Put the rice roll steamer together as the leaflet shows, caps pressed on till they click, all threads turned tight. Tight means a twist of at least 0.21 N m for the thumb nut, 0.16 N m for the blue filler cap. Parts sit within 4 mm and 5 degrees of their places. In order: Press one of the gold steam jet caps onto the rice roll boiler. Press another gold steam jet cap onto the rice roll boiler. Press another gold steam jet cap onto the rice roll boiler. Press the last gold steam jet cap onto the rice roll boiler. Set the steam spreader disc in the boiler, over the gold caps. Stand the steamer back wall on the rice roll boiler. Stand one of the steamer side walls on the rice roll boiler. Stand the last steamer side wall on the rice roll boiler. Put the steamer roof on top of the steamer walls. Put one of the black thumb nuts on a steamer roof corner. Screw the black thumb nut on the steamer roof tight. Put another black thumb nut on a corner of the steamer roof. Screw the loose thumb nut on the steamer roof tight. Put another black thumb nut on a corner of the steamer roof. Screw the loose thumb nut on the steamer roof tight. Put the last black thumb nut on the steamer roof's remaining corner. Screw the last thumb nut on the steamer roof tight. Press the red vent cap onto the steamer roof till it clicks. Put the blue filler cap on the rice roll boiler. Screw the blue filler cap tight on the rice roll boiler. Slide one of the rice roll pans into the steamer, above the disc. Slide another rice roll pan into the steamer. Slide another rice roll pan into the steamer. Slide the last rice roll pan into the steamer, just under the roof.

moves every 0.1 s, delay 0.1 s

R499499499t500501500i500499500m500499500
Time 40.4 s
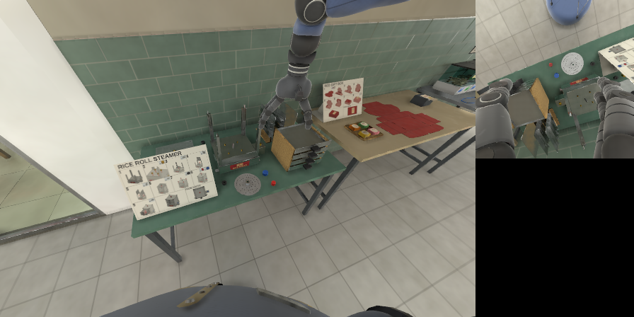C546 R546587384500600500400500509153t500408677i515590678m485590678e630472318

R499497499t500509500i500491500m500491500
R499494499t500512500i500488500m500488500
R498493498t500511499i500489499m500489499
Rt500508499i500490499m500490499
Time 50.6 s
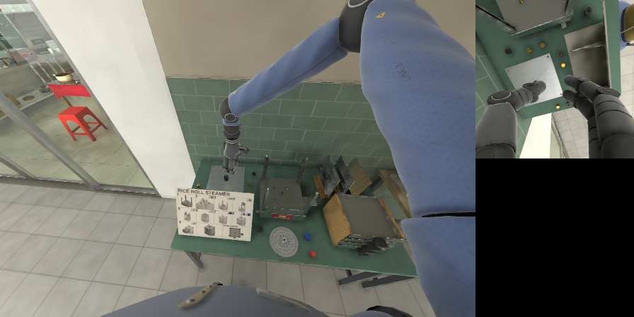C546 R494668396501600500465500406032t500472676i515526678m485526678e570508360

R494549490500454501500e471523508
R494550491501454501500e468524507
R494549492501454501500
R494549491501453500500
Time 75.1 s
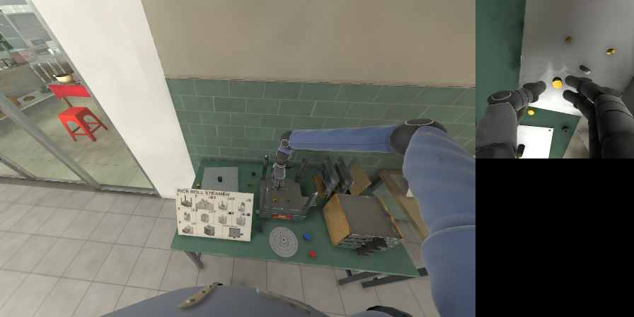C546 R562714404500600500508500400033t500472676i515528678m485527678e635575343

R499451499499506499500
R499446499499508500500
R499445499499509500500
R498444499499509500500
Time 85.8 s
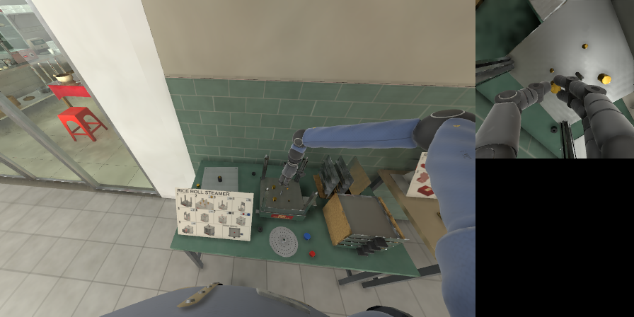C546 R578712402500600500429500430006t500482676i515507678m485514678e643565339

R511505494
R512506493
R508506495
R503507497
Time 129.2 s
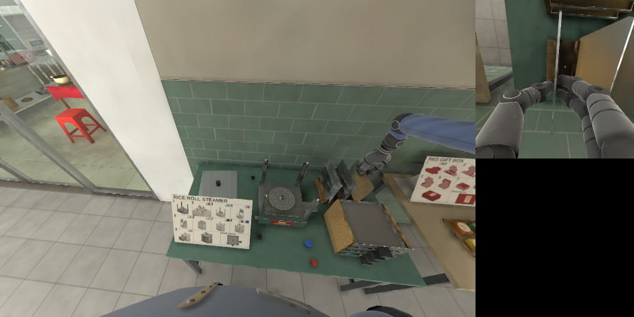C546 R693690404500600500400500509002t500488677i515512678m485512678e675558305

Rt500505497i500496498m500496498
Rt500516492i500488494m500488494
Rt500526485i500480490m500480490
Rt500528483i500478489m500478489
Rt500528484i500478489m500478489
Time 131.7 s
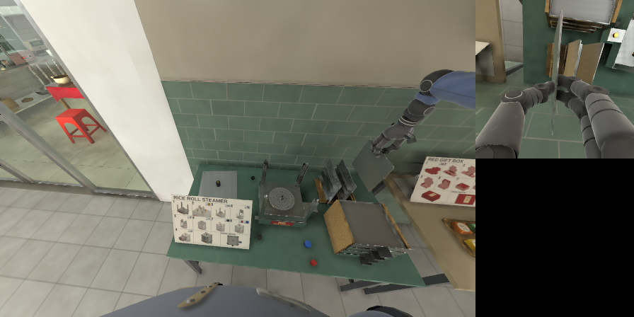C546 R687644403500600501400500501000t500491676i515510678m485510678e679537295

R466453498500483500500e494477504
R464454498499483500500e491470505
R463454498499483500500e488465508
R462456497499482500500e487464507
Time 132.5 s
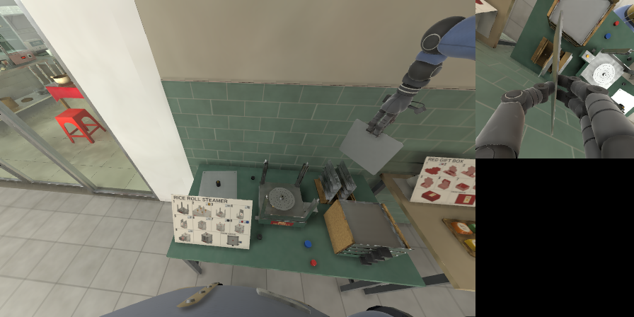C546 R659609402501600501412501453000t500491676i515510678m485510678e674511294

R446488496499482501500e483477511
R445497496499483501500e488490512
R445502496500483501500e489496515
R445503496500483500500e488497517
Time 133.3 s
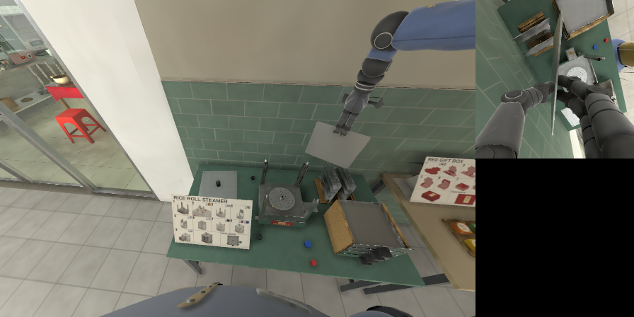C546 R614607400501600500446501416000t500491676i515510678m485510678e661497304

R445503495500483501500e481498522
R446503496500484501500e480498522
R448503497500484501500e478497522
R453502497500485500500
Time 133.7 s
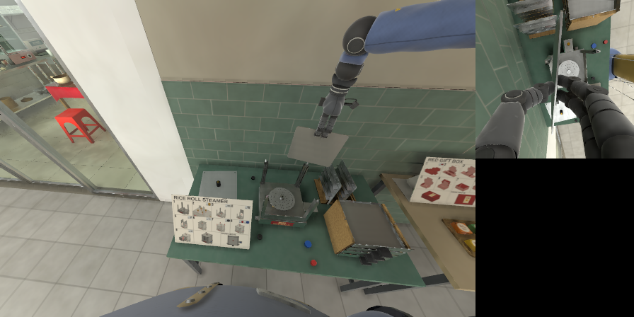C546 R592609399501600500469501405000t500491676i515510678m485510678e653494313

R459501497500488500500t500526485i500477489m500477489
R467500497500491501500
R477500497500493501500
R486499498
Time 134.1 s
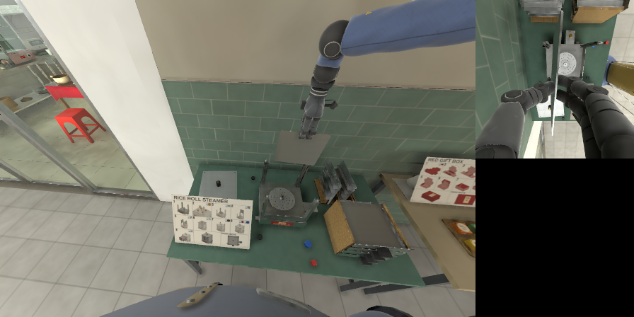C546 R575611398501600500486500401000t500491676i515510678m485510678e645492320

R493498498500498500500
hold
hold
hold
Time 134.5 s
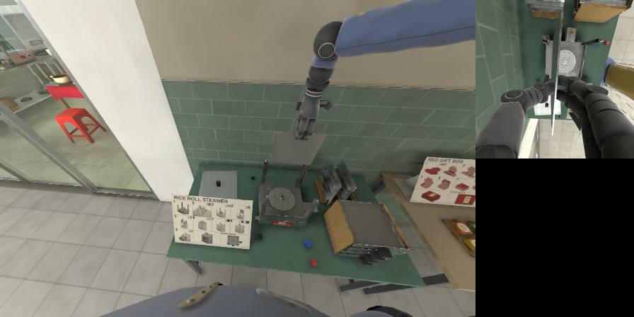C546 R571611397500600500491500400000t500491676i515510678m485510678e643492322

hold
hold
R498498499
hold
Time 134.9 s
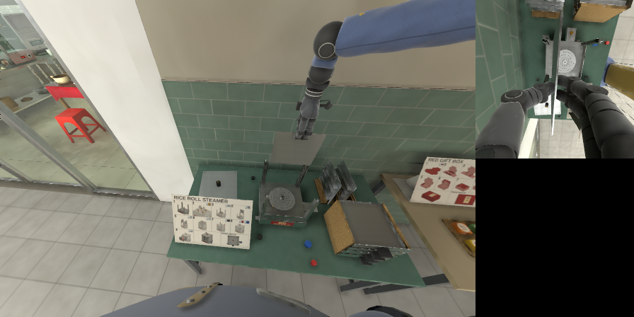C546 R571611398500600500491500400000t500491676i515510678m485510678e643492322

hold
hold
R500499507
R501502516e493503508
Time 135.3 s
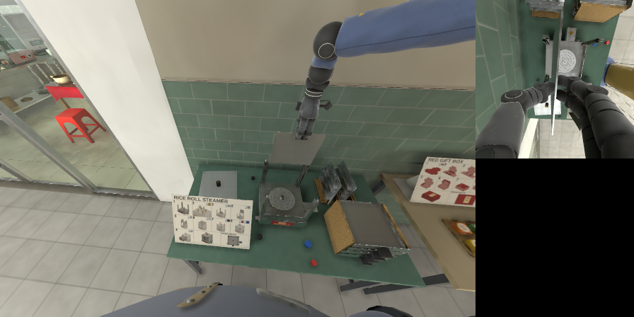C546 R571611398500600500491500400000t500491676i515510678m485510678e643492322

R501507522e490505512
R500511522e491509514
R500514514501500500500e496512511
R500513504e500511506
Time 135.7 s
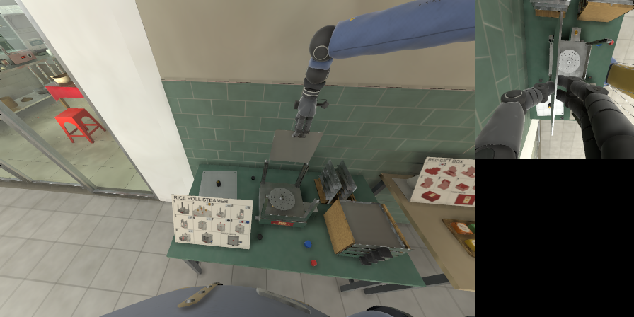C546 R572615406500600499491499400000t500491676i515510678m485510678e639494327

R500506498
R499500497
hold
hold
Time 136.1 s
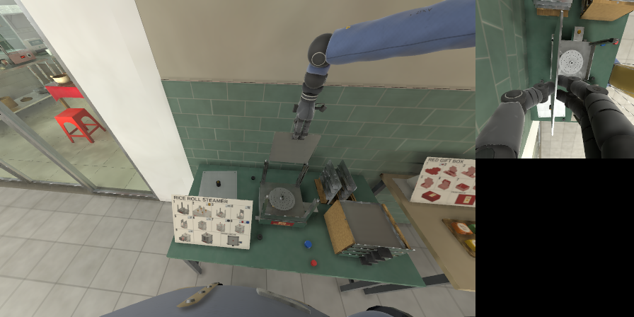C546 R573619407500600500491500400000t500491676i515510678m485510678e639496327

hold
hold
R498498499
R498500498
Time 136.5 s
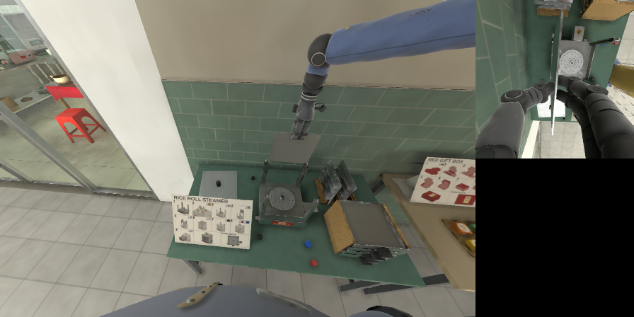C546 R573619407500600500491500400000t500491676i515510678m485510678e639497328

R499502498
R499504499
R499504499
R498503499
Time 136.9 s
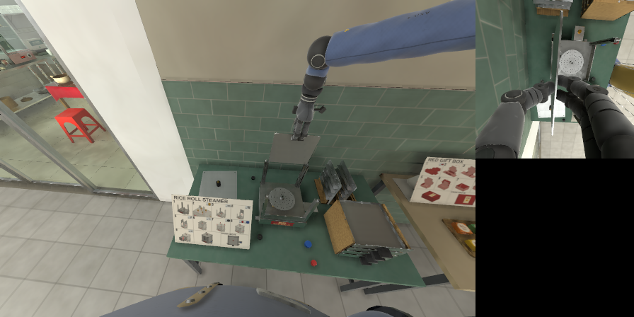C546 R572621407500600500491500400000t500491676i515510678m485510678e639498328

R499503499
R499503498
R499503498
R498503498
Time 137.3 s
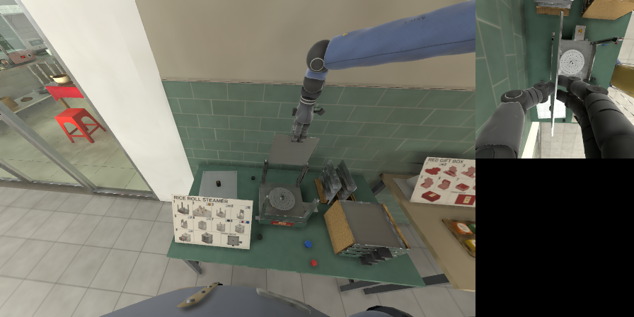C546 R573623407500600500491500400000t500491676i515510678m485510678e640499329

R498502499
R499500499
R499498499
hold
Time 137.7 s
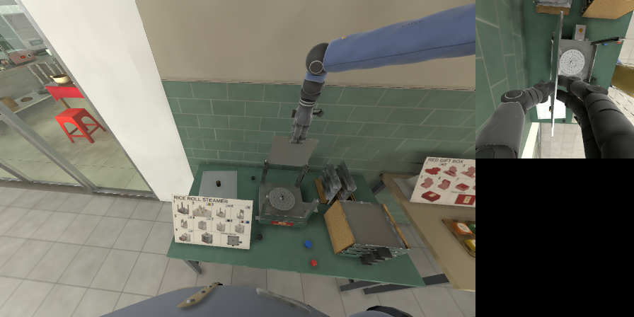C546 R572625407500600500491500400000t500491676i515510678m485510678e640500329

hold
R499506500
R499516501
R499527502e496517511
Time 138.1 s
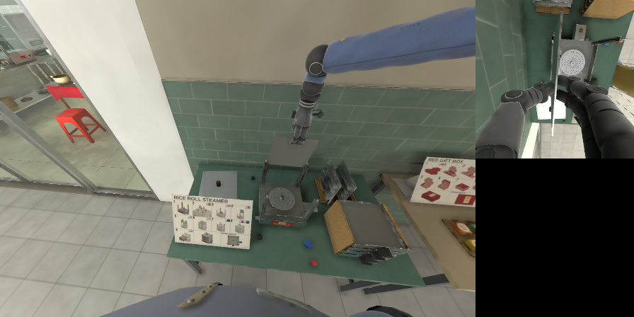C546 R573628408500600500491500400000t500491676i515510678m485510678e640501330

R498535503e495520513
R499544503e496527515
R500549503e496531516
R500551501e496533515
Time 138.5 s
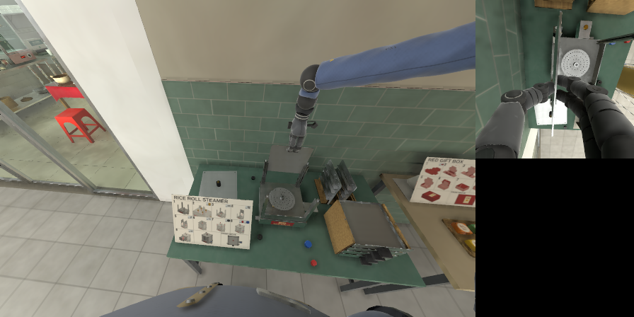C546 R572644409500600500491500400000t500491676i515510678m485510678e638509335

R501551500
R501544499e503542510
R502536499e505540507
R502526498i500477488m500477488e503530505
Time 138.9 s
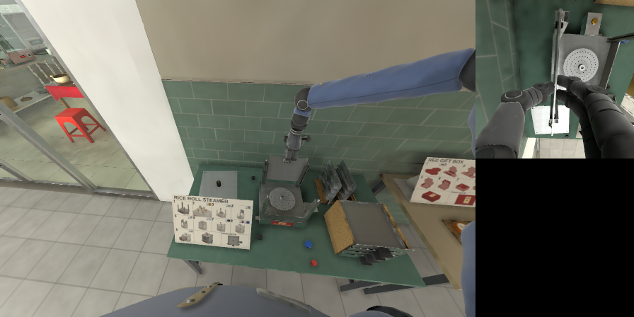C546 R572665410500600500491500400000t500491676i515510678m485510678e637523340

R502518498e501518503
R502512498e499512503
R503510498e498510503
R503509499
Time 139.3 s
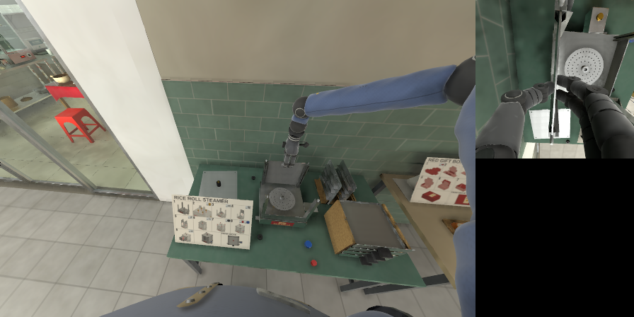C546 R572673410500600500491500400000t500491676i515510678m485510678e638531342

R503509499
hold
R503501498
hold
hold
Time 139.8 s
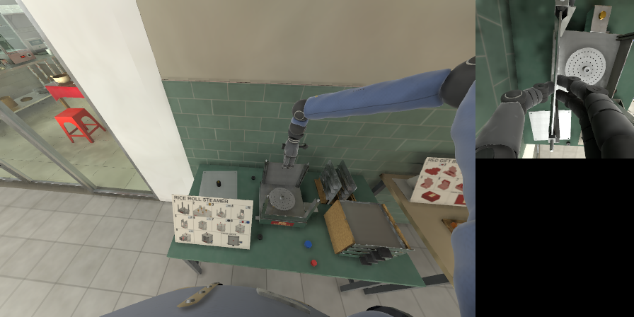C546 R572676410500600500491500400000t500491676i515509677m485509677e638533343

R501500499t500514494i500488495m500488495
R499498499t500499500i500499500m500499500
Rt500498500i500501500m500501500
R499498499500500500500t500498500i500502500m500502500
Rt500497499i500503499m500503499
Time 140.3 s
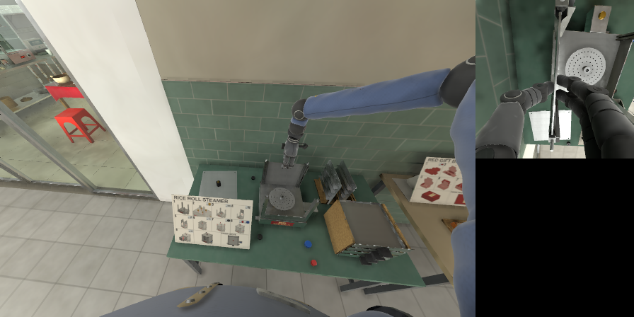C546 R572675410500600500491500400000t500488676i515511678m485511678e637533343

Rt500492500i500508500m500508500
Rt500490500i500510500m500510500
Ri500508500m500507500
Ri500504500
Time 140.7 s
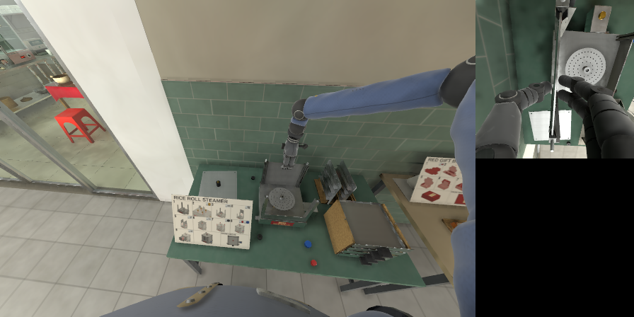C546 R572675410500600500491500400014t500481676i515518678m485518678e637533342

R499493498t500497500i500502500m500502500
R499484498
R502474499500502500500
R506467499500506500500
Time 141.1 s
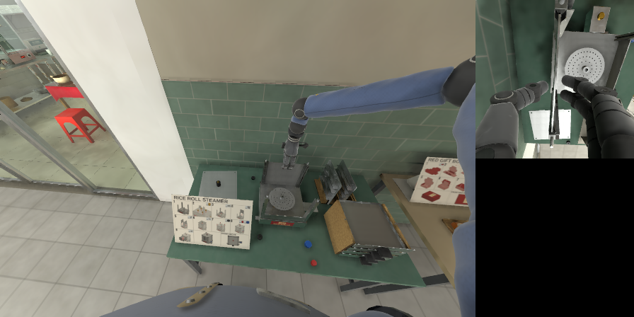C546 R572673410500600500491500400023t500476676i515522678m485522678e637532342

R518466498500512500500e513484487
R534470497499518500500
R545476497499522500500
R551481498499524499500
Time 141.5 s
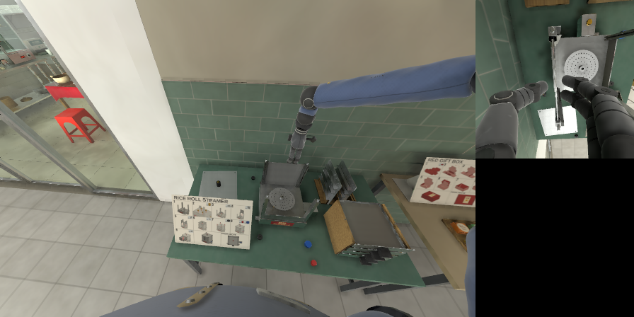C546 R580660410500600500475500403024t500476676i515522678m485522678e644525335

R552487498500524499500
R554493497500525500500e525506477
R554500497500524500500e523507478
R552506497500524499500
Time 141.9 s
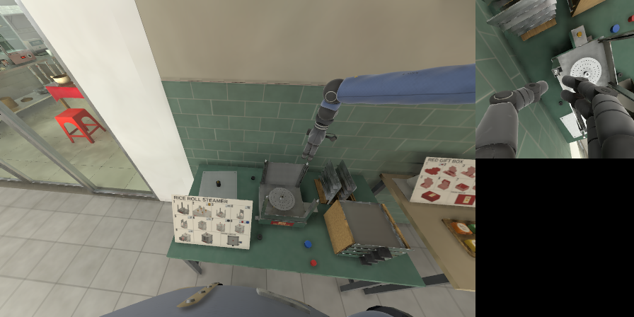C546 R602655409500600500443500418024t500476676i515522678m485522678e656526324

R551512497500524499500
R552516497500523499500
R552517497500523499500e515517486
R551517497500524500500e513515487
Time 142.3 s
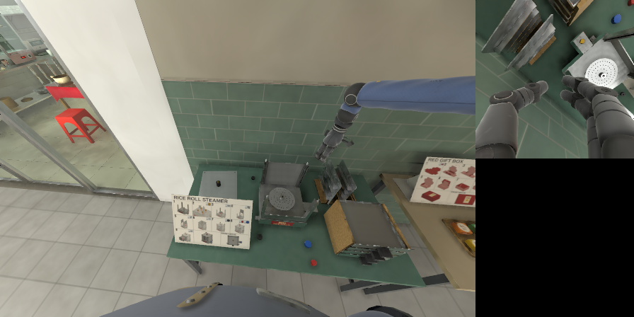C546 R625659408500600500418500443024t500476676i515522678m485522678e665531316

R551516497500524500500
R551516497500523499500
R550516497501522499500
R548515497501522499500
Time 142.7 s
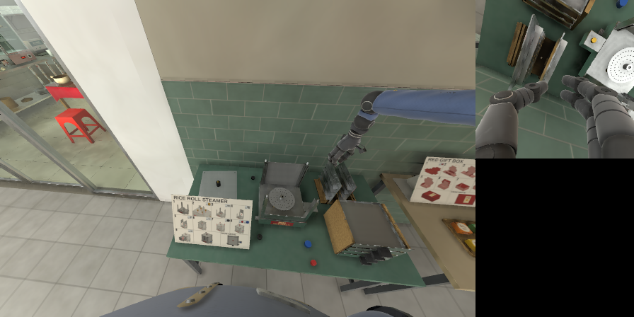C546 R647667408499600499403499474024t500476676i515522678m485522678e670537310

R543514497500520499500e503514498
R535511498500516499500
R525510499501512499500
R514510498501507499500
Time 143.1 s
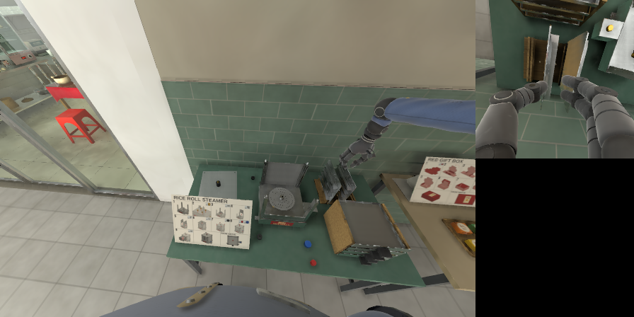C546 R665674407499600499400499503024t500476676i515522678m485522678e673543307

R506508498501503499500
hold
hold
R498497500500500500500
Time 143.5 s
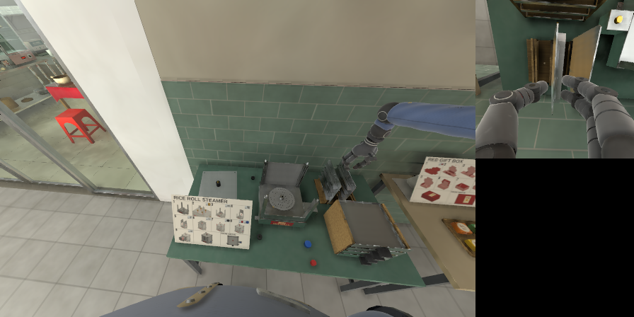C546 R670678407500600500400500509024t500476676i515522678m485522678e674545306

R499498499
hold
R499503497
R498510494
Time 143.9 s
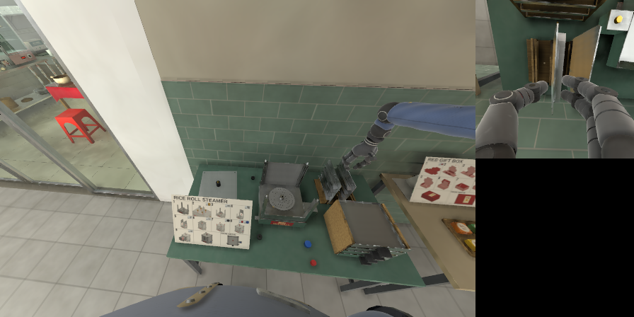C546 R670678407500600500400500509024t500476676i515522678m485522678e674545307

R498518493
R499522495
R499522498
R499517499e494509509
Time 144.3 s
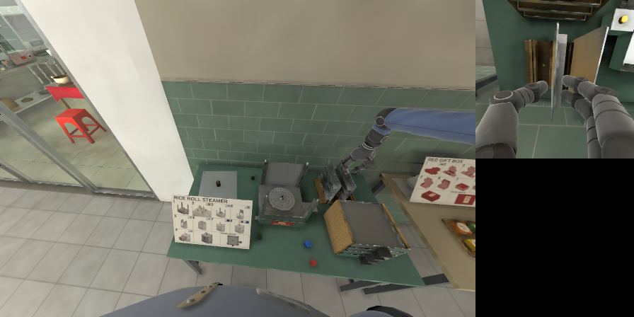C546 R670685405500600500400500509024t500476676i515522678m485522678e674549307

R498510499e496507507
R498502499e497506504
hold
hold
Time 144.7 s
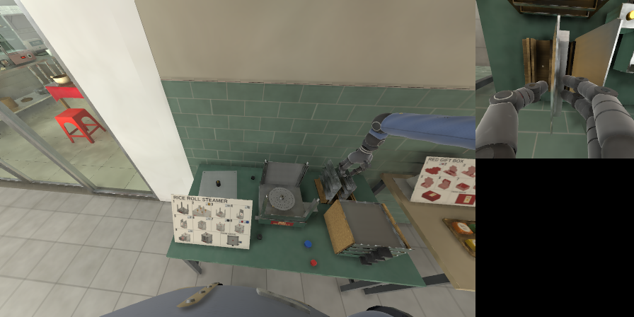C546 R670690405500600500400500509024t500476676i515522678m485522678e673551308

hold
Rt500504500i500496500m500496500
hold
Rt500504500i500496500m500496500
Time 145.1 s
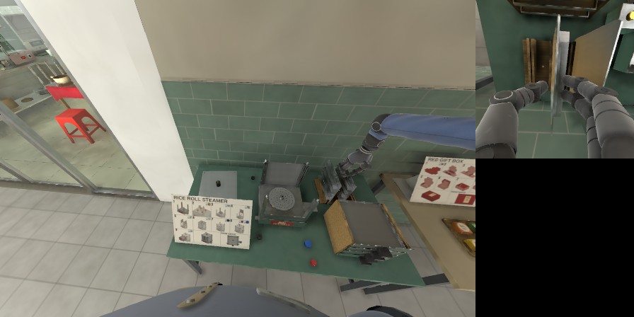C546 R670691405500600500400500509023t500476676i515522678m485522678e673551308

Rt500504500i500496500m500496500
Rt500504500i500496500m500496500
Rt500504500i500496500m500496500
Rt500504500i500496500m500496500
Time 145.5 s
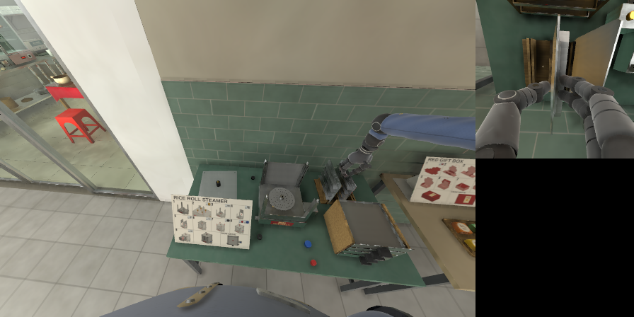C546 R670691405500600500400500509012t500482676i515517678m485517678e673551308

Rt500504500i500496500m500496500
Rt500504500i500496500m500496500
Rt500504500i500495500m500495500
Rt500499500i500495500m500495500
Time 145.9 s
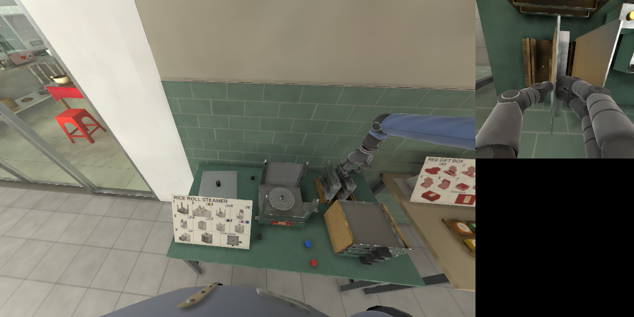C546 R670691405500600500400500509003t500487676i515512678m485512678e673551308

Rt500499500i500499500m500499500
Rt500511495i500493496m500493496
Rt500523489i500486493m500486493
Rt500530483i500480489m500479489
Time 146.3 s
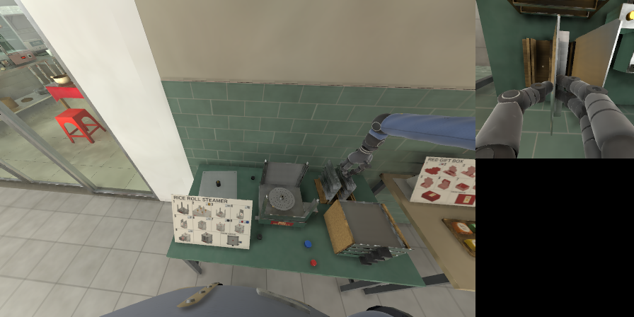C546 R670690405500600500400500509000t500487676i515509678m485509678e673551308

Rt500527484
Ri500479489m500479489
Rt500526485
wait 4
R499496499
hold
hold
R499487499
R499477499
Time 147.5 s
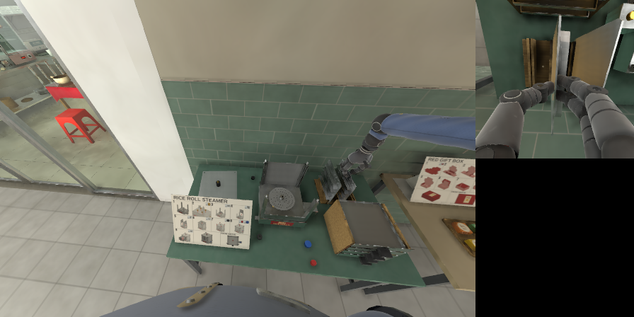C546 R670691405500600500400500509000t500490675i515509677m485509677e673551308

R499466499
R498459498
R498450499e500480498
R499446499e499478499
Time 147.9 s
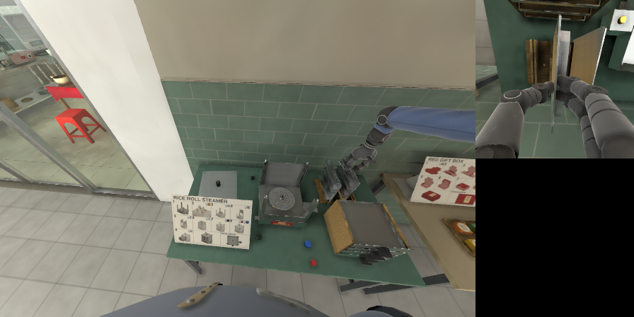C546 R669679405500600501400500509000t500490675i515509677m485509677e675546304

R499444499e499477498
R498443499e499478497
R495443498e498478498
R490444496
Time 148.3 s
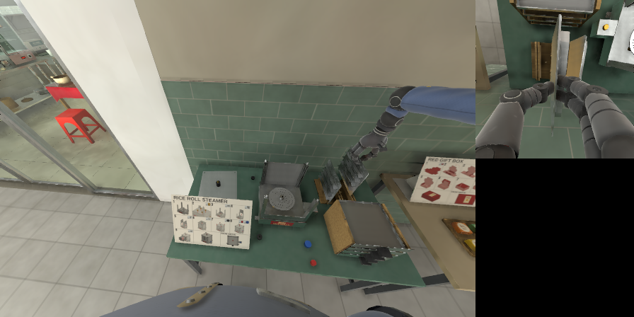C546 R669658405500600501400500509000t500490675i515509677m485509677e676536300

R480448493
R471453490
R462462487e497483499
R456469485e494475500
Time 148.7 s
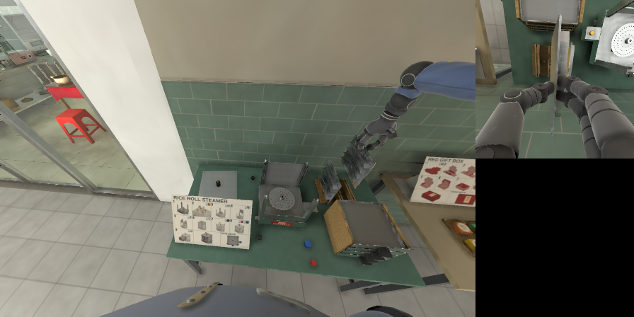C546 R662637403500600501400500509000t500490675i515509677m485509677e677527296

R452474483e494478501
R450476483499500500500e495486502
R451478483e493484504
R451478483e490476504
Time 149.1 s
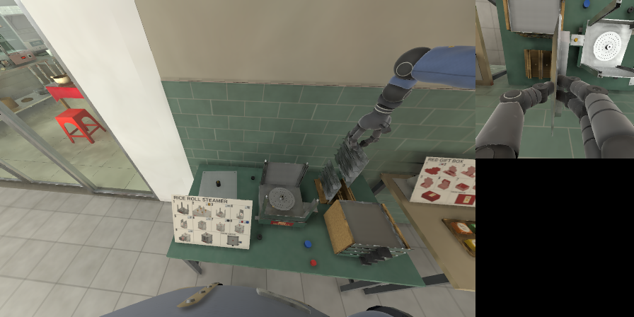C546 R644627396501600501400501509000t500490675i515509677m485509677e676519294

R451477483e490479505
R450477483e492487506
R451477483e489482507
R451478483e485475508
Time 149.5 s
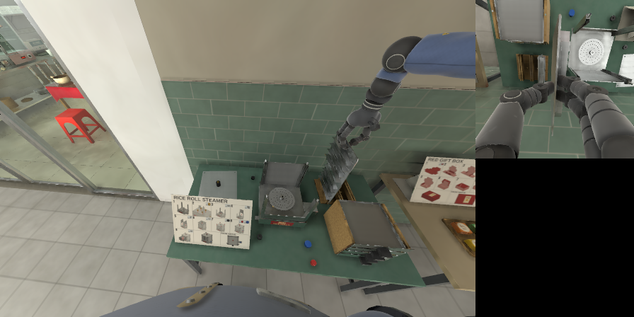C546 R624619390501600501400501509000t500490675i515509677m485509677e673510295

R450478483e485477508
R450477483e486484510
R452478483e487487510
R455481485e487489511
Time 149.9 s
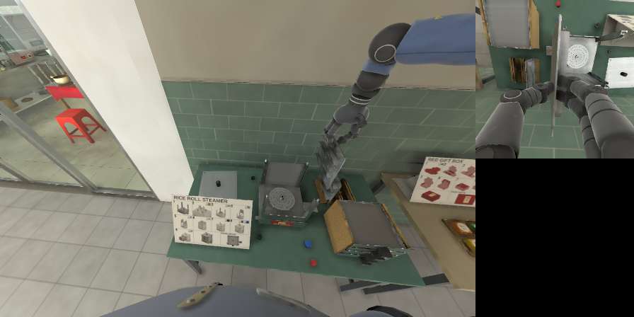C546 R604610383501600501400501509000t500490675i515509677m485509677e667500298

R464490488e489494511
R473500490e492501511
R485509494e496506509
R494511497e499508506
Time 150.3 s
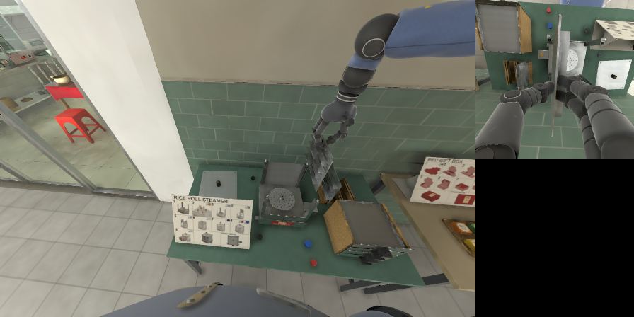C546 R590607378501600500400501509000t500490675i515509677m485509677e663497302

R498506499
R498500498500500500500
hold
hold
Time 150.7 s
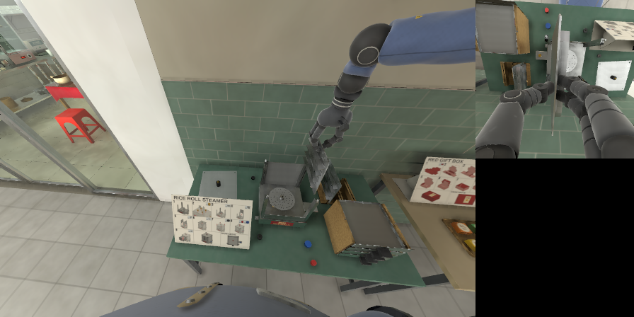C546 R588611378500600500400500509000t500490675i515509677m485509677e662498304

R498497499
hold
hold
hold
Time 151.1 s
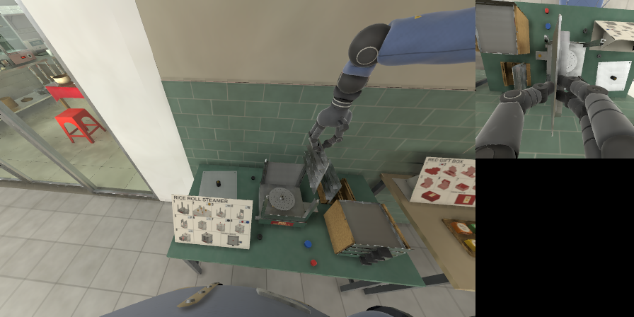C546 R588611378500600500400500509000t500490675i515509677m485509677e663498304

hold
R498498498
hold
hold
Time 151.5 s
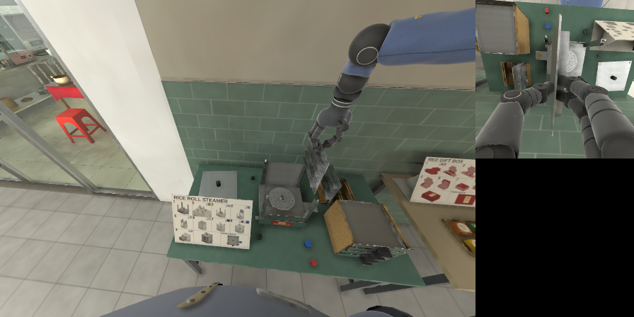C546 R588611378500600500400500509000t500490675i515509677m485509677e662498304

hold
R506498499
R513501498
R517507497
